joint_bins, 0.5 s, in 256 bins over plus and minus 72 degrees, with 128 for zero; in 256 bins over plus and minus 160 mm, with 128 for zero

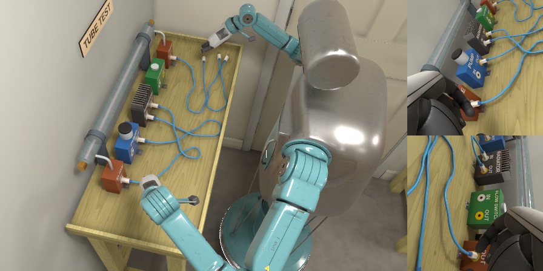R joints 9 43 15 114 61 -74 -63, 484 -402 108, 48 -28 -83, 50 87 -1, 15, tips 17 26 106, 17 68 108, 6 43 74. L joints 19 67 4 118 88 -80 -18, 414 342 176, 0 0 -100, -69 72 0, 15, tips 17 -26 107, 17 -69 107, 6 -43 74. Torso joints 328. Base. Camera 195 726 1108, 14 -56 -81, -95 -31 5

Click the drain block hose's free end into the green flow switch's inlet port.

133 104 115 128 52 126 182 40 128 128 128 128 128 128 128 128 128 128 128 128 128 128 128 128 41 128 128 128 128 128 128 128 128 128 128 128 128 128
